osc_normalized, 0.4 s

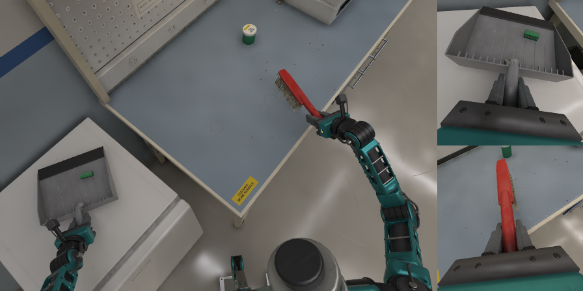R 610 -188 122, 69 26 -68, 36 -93 0, 26. L 344 622 35, 67 21 -71, 30 -95 1, 26. Camera 159 175 973, 40 -3 -92, -9 -100 -1

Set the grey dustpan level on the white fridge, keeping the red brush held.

[0.000, 0.000, 0.000, 0.000, 0.000, 0.000, 1.00, -0.007, 0.014, -0.170, -0.005, 0.046, 0.009, 1.00]
